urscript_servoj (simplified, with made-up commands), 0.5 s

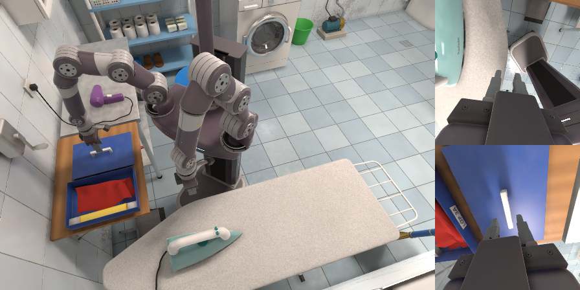R joints 49 37 24 107 1 11 -5, 286 -448 86, 1 -1 -100, -71 -70 0, 39. L joints -16 12 9 138 -1 21 -28, 303 120 221, 0 0 -100, -70 -72 0, 28. Torso joints 750. Base. Camera 612 430 1118, -49 -29 -82, -49 87 -2
right: servoj([0.8584, 0.6395, 0.4202, 1.8748, 0.0227, 0.1941, -0.0896])
right: rq_move(149)
left: servoj([-0.2755, 0.2024, 0.1639, 2.4072, -0.0101, 0.3655, -0.4885])
left: rq_move(179)
set_torso([0.750])
set_base([0.000, 0.000, 0.0000])

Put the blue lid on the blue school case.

right: servoj([0.8595, 0.7266, 0.4333, 1.8086, -0.0232, 0.1663, -0.0501])
left: servoj([-0.2765, 0.2024, 0.1638, 2.4070, -0.0113, 0.3658, -0.4864])
